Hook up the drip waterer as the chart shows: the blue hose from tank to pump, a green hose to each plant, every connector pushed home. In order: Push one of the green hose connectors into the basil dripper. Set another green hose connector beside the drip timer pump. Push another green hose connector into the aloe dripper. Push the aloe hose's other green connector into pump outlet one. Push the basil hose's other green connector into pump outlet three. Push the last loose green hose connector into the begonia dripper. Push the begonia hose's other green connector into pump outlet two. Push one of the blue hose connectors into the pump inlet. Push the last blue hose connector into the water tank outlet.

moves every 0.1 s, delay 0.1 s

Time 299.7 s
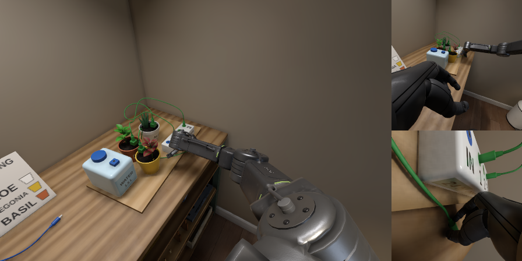C537 R499652411550586512477500597008t512525604i512556606m505536562r492534556l482532550e539596335 L422580237576564508511500401014t513480604i513442605m505464562r492466556l482467550e409556138 E454537

Rt501503499i501493498
Rt502514495i503482494m500500498r500500498l500501499
Rt503523490i505473488m500500497l500500498
Rt503527487i506470485r500500497l501500498
R501499499m500500497l501500498
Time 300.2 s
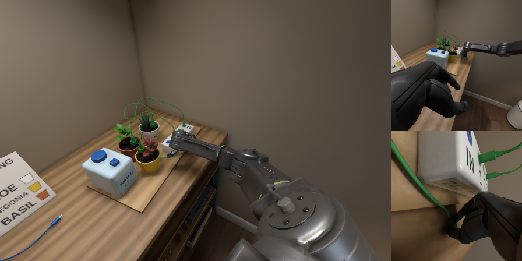C537 R499652411550586512477499597001t513530604i513551605m505536561r492534554l482533549e539596335 L422580237576564508511500401014t513480604i513442605m505464562r492466556l482467550e409556138 E454537

R501495499m500500497r500500498l501500498
R501488499t503524488i505473486r500500498l500500498
R501480500t502519492i504478490m500500497r500500498l500500498
R501473499t501510496i502486495r500500498l500500498e507489506
R501468499t501507498i501490497m500500497r500500498e508487507
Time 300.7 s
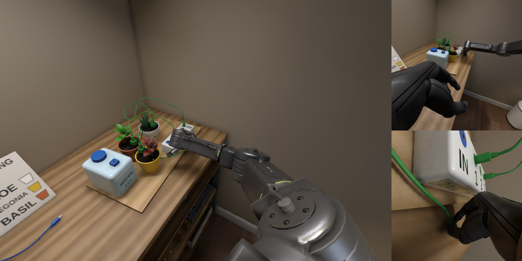C537 R499649410550586512477500597001t512530604i514550605m505536557r492534551l483533546e541595335 L422580237576564508511500401014t513480604i513442605m505464562r492466556l482467550e409556138 E454537

R501474499t501507498i501491497r500500498l500501498
R501484499m500500498r500500498
Rt501509497m500501498r500501498
Rt501510497l500501499
Rt502511497i502490497m500501499
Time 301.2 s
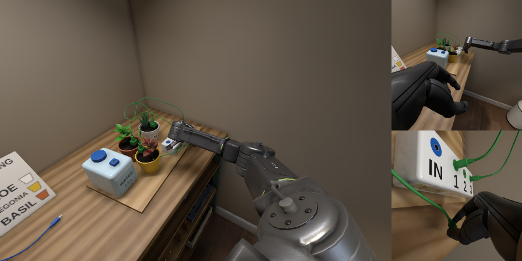C537 R499640410550586512477500597003t512528604i513550605m505537553r492534548l482534544e543592337 L422580237576564508511500401014t513480604i513442605m505464562r492466556l482467550e409556138 E454537

Rt502512496i502489496r499501499
hold
Rl500501500
R501500500r500501499
hold
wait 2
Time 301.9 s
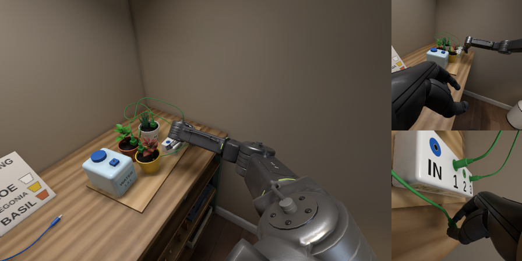C537 R499640411550586512477500597003t513529604i514550605m505538552r491536547l482535543e543592337 L422580237576564508511500401014t513480604i513442605m505464562r492466556l482467550e409556138 E454537

R500488499500501502500
R500476499501502505500
R499464499502504511500e513484507
R498457500502506516500e518476508
R497454500503508520500t502513496i502487495e520472509
R495453501503509522500t502515495i502485494e518474507
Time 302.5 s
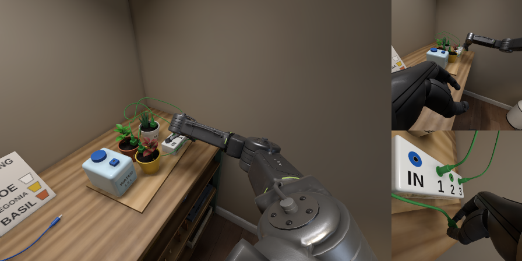C537 R499631410542590512481496598003t513529604i514550605m505538552r491536547l482535543e547588339 L422580237576564508511500401014t513480604i513442605m505464562r492466556l482467550e409556138 E454537

R492454501503510523500t502518494i502482493e513479506
R489454502502509523500t503520491i503480491e508483505
R486455503503509523500t501513496i502487496e505482505
R484456504503509523500t501510497i502489497e503479506
R482458505503509523500t501509497i502490497e500480506
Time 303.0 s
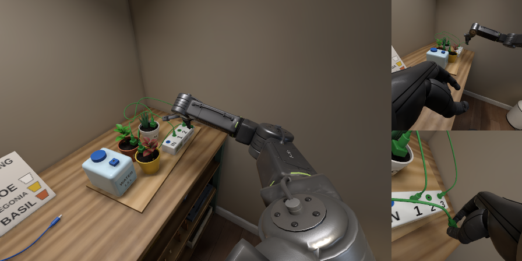C537 R494613411514598512496489599002t514529604i513550605m505538552r491536547l482535543e552579341 L422579237576564508511500401014t513480604i513442605m505464562r492466556l482467550e409556138 E454537

R481460508503509523500t501509497e496485505
R479462511503509523500t501507498i501492497
R478465516503510523500t501508498
R479472523503510523500t501510497i501490497
R480480529504509523500t501513496i502488496
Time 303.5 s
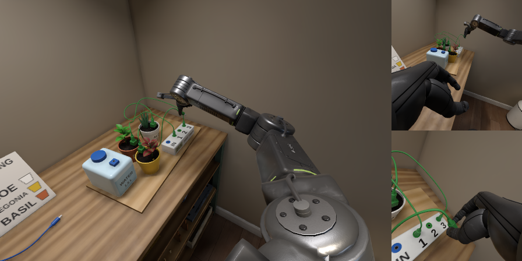C537 R485598415485598516513486598003t513528604i513550605m505538552r491536547l482535543e550573343 L422580237576564508511500401014t513480604i513442605m505464562r492466556l482467550e409556138 E454537

R485493534504509523500t501515494i502485494
R489504537504509523500t501516494i503484494
R497518534504510523500t501518493i503482493
R504530528504510523500t502518493
R511539519504510523500
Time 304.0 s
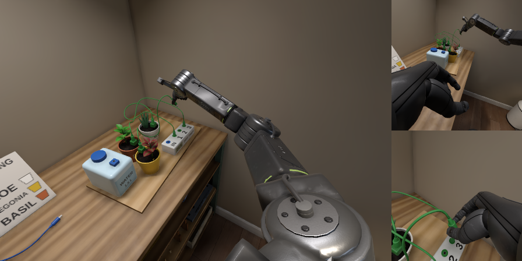C537 R477595429457588523530489595002t513529604i513550606m505538552r491536547l482535543e542575344 L422580237576564508511500401014t513480604i513442605m505464562r492466556l482467550e409556138 E454537

R515544512504509523500
R517546507504509523500t501517494
R516546504504509522500t501511497i502488496
R512542502503507517500t500506499i501492498
R507537500502505512500t501506498m500500501r500500501
